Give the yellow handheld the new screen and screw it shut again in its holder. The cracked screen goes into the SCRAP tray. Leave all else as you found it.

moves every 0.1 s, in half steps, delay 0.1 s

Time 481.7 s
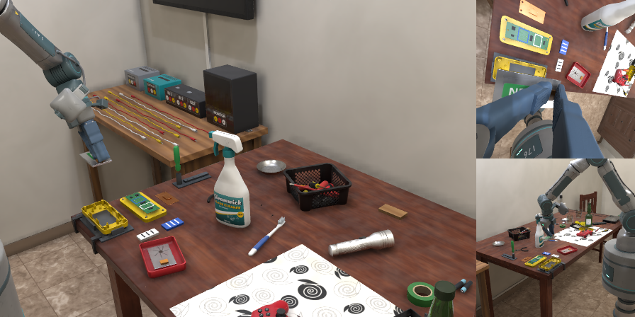C525 R402644565534590474553459426009e352521517

R497538499e501544502
R497540497e501544502
R497538499e501544502
R497536499e500544500
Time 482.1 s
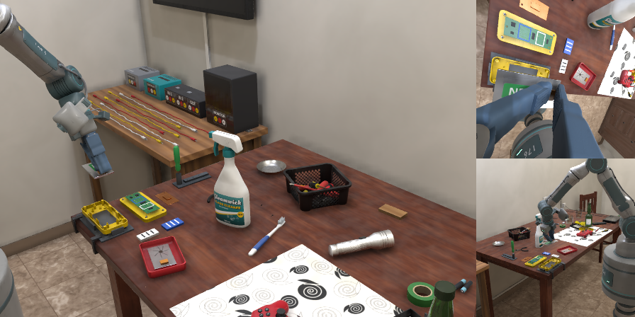C525 R402653565534590474553459426009e352530517

R499528498e499542496
R499516498e499530496
hold
R497498499
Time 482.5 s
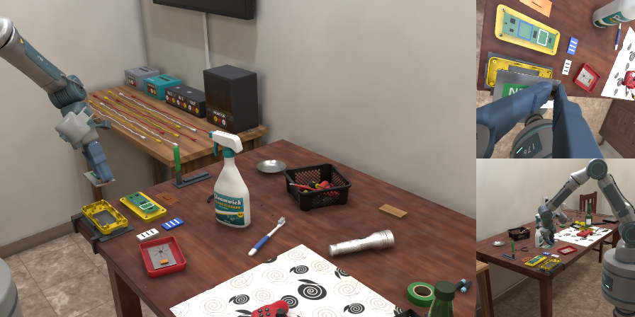C525 R402658566534590475553459426009e351538516

hold
hold
hold
R495532497
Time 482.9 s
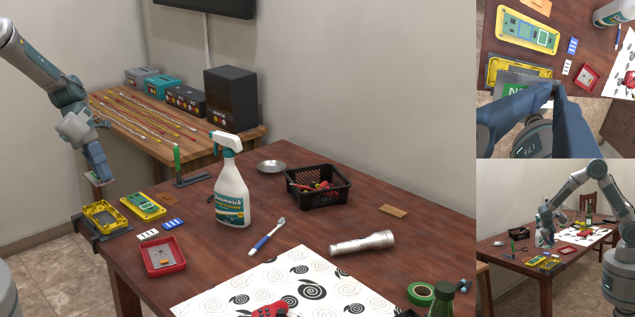C525 R402658566534590474553459426009e351538516

R492568496500498500500
R491596497500496500500
R491596497
R491582497
